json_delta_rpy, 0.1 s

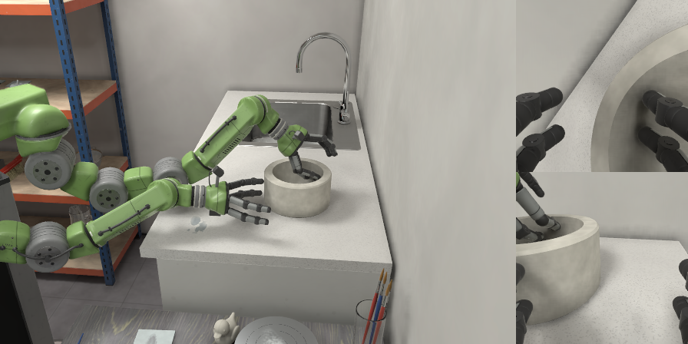R 544 518 67, 70 70 -14, 71 -70 0, 126, tips 19 -74 146, 18 74 147, -18 74 147, -18 -74 147. L 592 738 104, 66 41 -63, -13 -76 -64, 68, tips 18 42 146, 18 -42 147, -18 -42 146, -18 42 147. Camera 1223 -316 705, -57 69 -46, 77 63 -1

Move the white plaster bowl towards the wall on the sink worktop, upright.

{"right": {"position": {"x": 0.9, "y": 0.2, "z": 0.3}}, "left": {"position": {"x": 0.7, "y": -0.4, "z": -0.2}, "rotation": {"roll": 0.2, "pitch": -0.1, "yaw": 0.0}}}
